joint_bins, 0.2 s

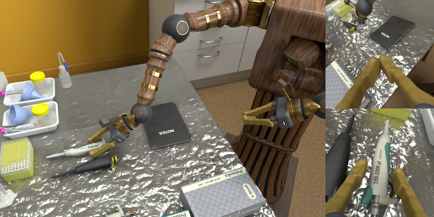R joints 97 36 26 61 47 39 122, 645 -557 22, 55 -61 -57, -74 -67 0, 43. L joints 127 6 38 105 80 -20 36, 450 -111 199, 11 -85 -52, -99 -13 0, 0. Torso joints 325. Camera 1089 -89 788, -65 -31 -69, -45 89 2

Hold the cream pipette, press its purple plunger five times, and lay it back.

128 128 128 128 128 128 128 164 128 128 128 128 128 128 128 0 128
